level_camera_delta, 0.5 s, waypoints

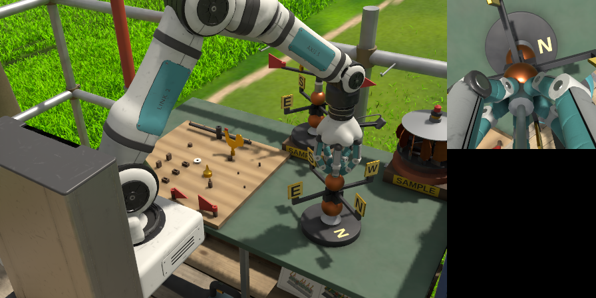R 246 706 989, 0 100 0, -75 0 -66, 20, tips 0 -18 146, 17 -5 147, 10 14 147, -11 15 146, -17 -6 146. Base. Camera 901, -3 54 84, 100 5 0

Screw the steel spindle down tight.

R499500500500480500504t500498500i502500500m501501500r499502500l498499500 B500500500
